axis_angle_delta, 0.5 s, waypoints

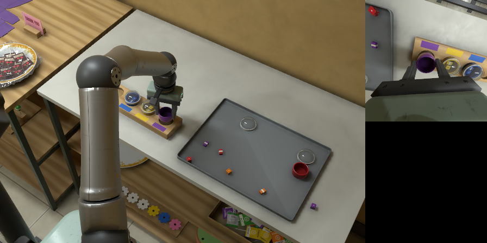R 563 198 67, 0 0 -100, -31 95 0, 48. Base. Camera -213 -367 1181, 54 34 -77, 55 -84 1

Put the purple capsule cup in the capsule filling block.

position: 0.0 0.0 -2.2; rotation: 0.36 -0.39 0.85 0.4; gripper: 4.2
base: 0.0 0.0 0.0
